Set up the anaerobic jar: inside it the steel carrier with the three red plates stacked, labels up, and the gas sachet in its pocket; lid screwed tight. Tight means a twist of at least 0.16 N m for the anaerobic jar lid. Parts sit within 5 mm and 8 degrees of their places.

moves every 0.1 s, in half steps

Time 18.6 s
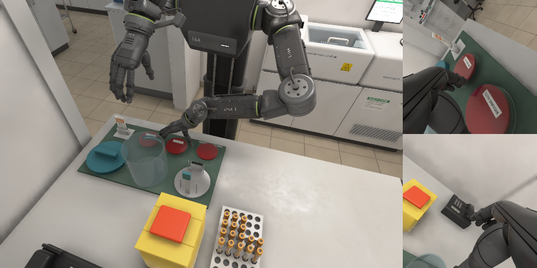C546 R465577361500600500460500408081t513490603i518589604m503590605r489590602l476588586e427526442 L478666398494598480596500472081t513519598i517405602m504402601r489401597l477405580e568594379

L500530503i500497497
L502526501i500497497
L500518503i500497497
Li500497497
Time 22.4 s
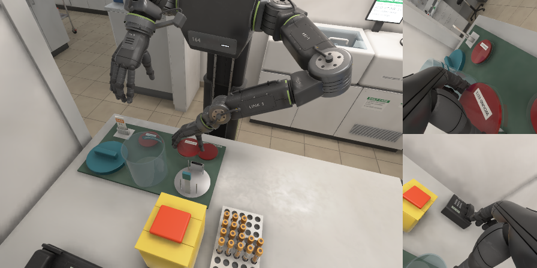C546 R466577361500600500460500408081t513490603i518589604m503590605r489590602l476588586e427526442 L492652378494598482596501471081t512510603i518415605m504415606r489419602l477419589e581573376

L518500391
L511504414
L508504442
L505502471
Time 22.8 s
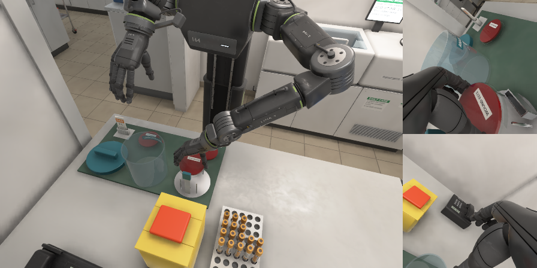C546 R465577361500600500460500408081t513490603i518589604m503590605r489590602l476588586e427526442 L494652362494598482596501472081t512510603i518415605m504415606r489419602l477419589e582572376

hold
hold
L497498503
hold
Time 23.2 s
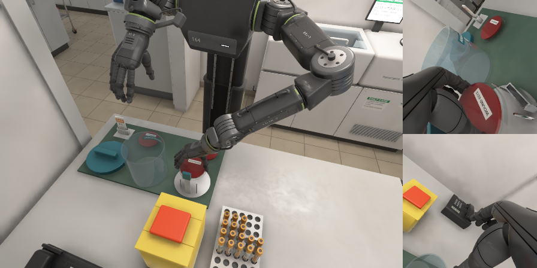C546 R466577361500600500460500408081t513490603i518589604m503590605r489590602l476588586e427526442 L495652360494598481596501472081t512510603i518415605m504415606r489419602l477419589e582573376

hold
L499504502
L497510500i499511502m501504500
L496518502
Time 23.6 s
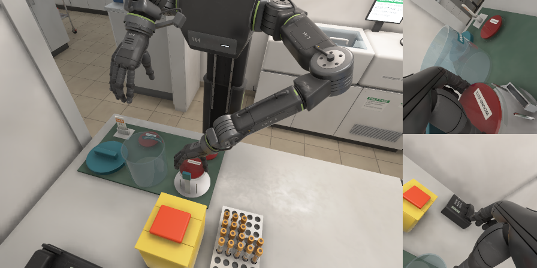C546 R466577361500600500460500408081t513490603i518589604m503590605r489590602l476588586e427526442 L495653360494598481596501472081t512511603i518415605m504415606r489419602l477419589e582574376

L497524503
L500528503
L500528503
L500532503
